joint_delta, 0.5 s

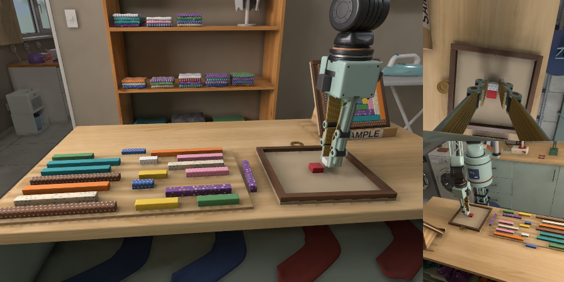R joints -16 46 112 0 22 -72, 716 198 53, -1 0 -100, -100 4 1, 28. Torso joints 223. Base. Camera 105 560 371, 91 -7 -40, -8 -100 0

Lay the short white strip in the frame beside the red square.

R498514501501482501490
